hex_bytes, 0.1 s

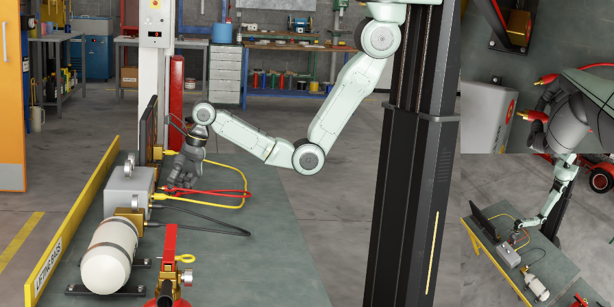R -156 587 1766, -40 71 -58, 14 67 73, 5, tips 20 38 129, 25 69 131, 8 55 75, -14 52 67. Base. Camera 632, 1 25 97, 100 -5 0

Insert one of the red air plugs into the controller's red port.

7F38017FE800800800FFF800800800800800800800800800800800800800800800
